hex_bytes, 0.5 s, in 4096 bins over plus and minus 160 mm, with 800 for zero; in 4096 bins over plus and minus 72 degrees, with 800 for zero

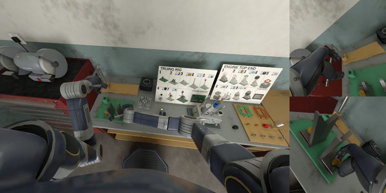R -141 692 315, -6 100 0, -29 -1 96, 22, tips 16 26 123, 23 64 123, 6 63 122, -10 40 62, -21 39 55. L -285 472 394, -4 97 23, 15 23 -96, 46, tips 15 -16 125, 23 -77 126, 7 -78 125, -10 -40 66, -22 -39 60. Base. Camera 729, 0 82 57, 100 0 0

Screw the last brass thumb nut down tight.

81A7BE80181F7A57119B87E470585E80B87381F8038778228017FE8217FE8008287FE7F9807800800800844800800800800800800800800800800800800800800800800800800
